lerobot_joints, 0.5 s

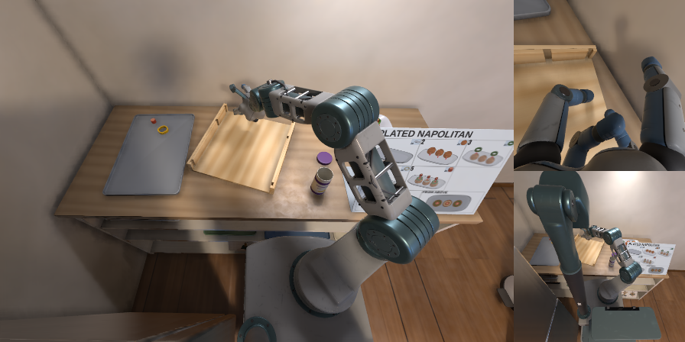R joints 57 -95 46 76 12 18 104, 696 197 91, 62 22 -76, 29 -96 -5, 34, tips 0 -26 157, 100 0 155, 0 26 158, 24 0 99. Torso joints 522. Base. Head 0 58. Camera 10 163 700, 54 0 -84, 0 -100 0
{"j1.pos": 57.2, "j2.pos": -95.1, "j3.pos": 46.3, "j4.pos": 75.7, "j5.pos": 12.4, "j6.pos": 18.2, "j7.pos": 104.0, "grip.pos": 21, "thumb_x.pos": 0.0, "thumb_y.pos": -26.3, "thumb_z.pos": 157.4, "index_x.pos": 99.8, "index_y.pos": 0.0, "index_z.pos": 154.7, "middle_x.pos": 0.0, "middle_y.pos": 26.4, "middle_z.pos": 157.9, "ring_x.pos": 23.6, "ring_y.pos": 0.0, "ring_z.pos": 98.6, "t1.pos": 521.6, "forward.pos": 0.0, "left.pos": 0.0, "turn_left.pos": 0.0, "pan.pos": -0.1, "tilt.pos": 57.5}

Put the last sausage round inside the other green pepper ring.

{"j1.pos": 41.7, "j2.pos": -89.6, "j3.pos": 54.3, "j4.pos": 63.4, "j5.pos": 16.1, "j6.pos": 19.8, "j7.pos": 103.7, "grip.pos": 21, "thumb_x.pos": 0.0, "thumb_y.pos": -27.0, "thumb_z.pos": 157.4, "index_x.pos": 100.1, "index_y.pos": 0.0, "index_z.pos": 154.6, "middle_x.pos": 0.0, "middle_y.pos": 26.5, "middle_z.pos": 157.9, "ring_x.pos": 23.5, "ring_y.pos": 0.0, "ring_z.pos": 98.6, "t1.pos": 524.0, "forward.pos": -0.1, "left.pos": 0.0, "turn_left.pos": 0.0, "pan.pos": 0.0, "tilt.pos": 57.5}
